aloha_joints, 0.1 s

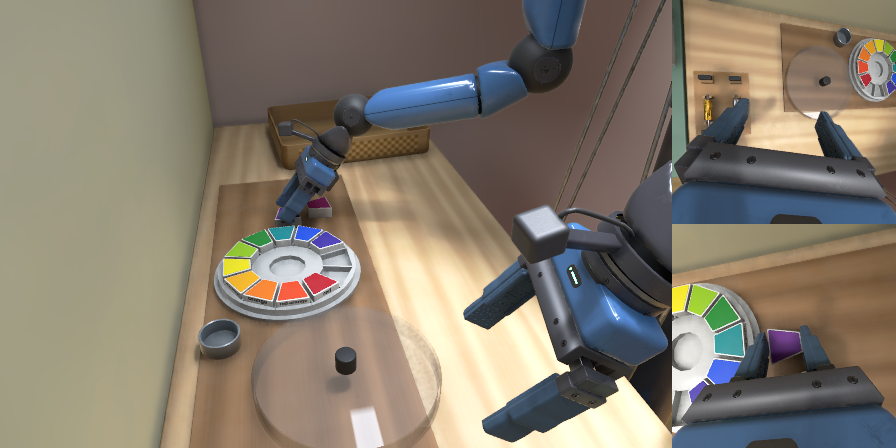R joints 32 -7 86 15 -44 155, 469 -409 46, 60 -16 -79, -26 -97 0, 45. L joints 11 -2 114 26 -91 148, 494 197 213, 40 -37 -84, -47 -87 16, 94. Torso joints 816. Base. Camera 726 409 528, -35 -78 -52, -91 42 -3
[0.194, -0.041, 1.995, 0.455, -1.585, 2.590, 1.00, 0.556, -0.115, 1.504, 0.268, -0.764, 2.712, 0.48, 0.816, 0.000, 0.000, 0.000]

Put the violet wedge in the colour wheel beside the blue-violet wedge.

[0.195, -0.041, 1.995, 0.455, -1.585, 2.589, 1.00, 0.556, -0.129, 1.578, 0.252, -0.821, 2.734, 0.43, 0.816, 0.000, 0.000, 0.000]
